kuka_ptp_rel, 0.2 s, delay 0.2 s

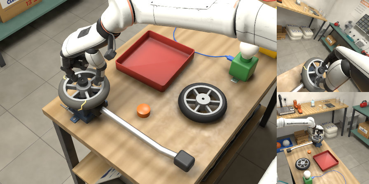R joints -7 20 85 6 48 -42, 732 147 147, -1 0 -100, 89 45 -1, 28, tips 21 33 176, 21 103 178, 9 61 105, -14 57 94, -30 56 84. Torso joints 421. Camera 171 565 878, 42 -49 -76, -77 -64 -1

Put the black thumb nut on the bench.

PTP_REL {A1 0.01, A2 0.07, A3 -0.14, A4 -0.04, A5 0.08, A6 -0.01}
GRIP(25.9)
SET_index({index_x 0.1, index_y 2.1, index_z 0.1})
